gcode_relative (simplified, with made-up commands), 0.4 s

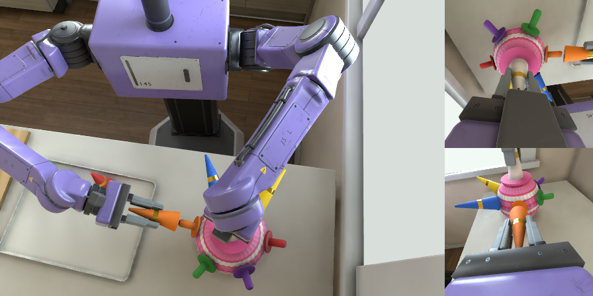R 501 19 147, 14 92 -37, 99 -12 7, 31. L 528 196 217, 1 0 -100, -48 -88 -1, 33. Base. Camera 642 190 927, -38 -3 -93, -5 100 -1

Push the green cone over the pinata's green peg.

T1 G91 G1 X3.0 Y22.8 Z-8.9 A0.0 B0.0 C0.0 S26.4
T2 G91 G1 X0.0 Y0.0 Z0.0 A0.0 B0.0 C0.0 S23.2
